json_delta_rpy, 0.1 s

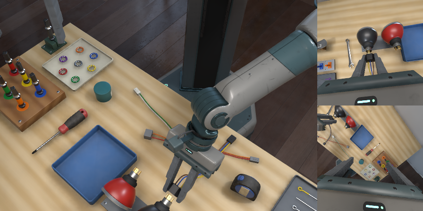R 570 -468 412, 0 0 -100, 0 -100 0, 128. L 771 -137 103, 35 -25 -90, -59 -80 -1, 31. Camera 1090 -151 910, -58 -5 -81, -7 100 0

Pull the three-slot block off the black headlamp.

{"right": {"position": {"x": -0.7, "y": 1.2, "z": 0.3}}, "left": {"position": {"x": -0.7, "y": 1.2, "z": 0.3}, "grip": 0.00}}
